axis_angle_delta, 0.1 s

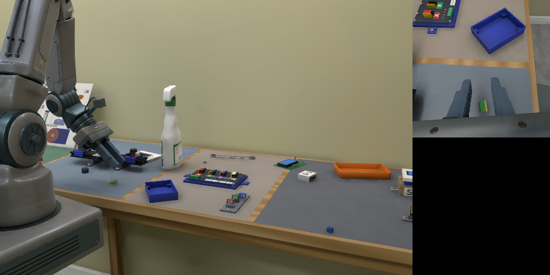R 376 40 67, 21 -65 -73, -95 -31 0, 27. Base. Camera -357 -737 382, 81 53 -23, 55 -84 -1

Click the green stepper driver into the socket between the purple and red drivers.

position: -0.3 1.6 -1.6; rotation: -0.34 -0.12 0.93 5.4
base: 0.0 0.0 0.0
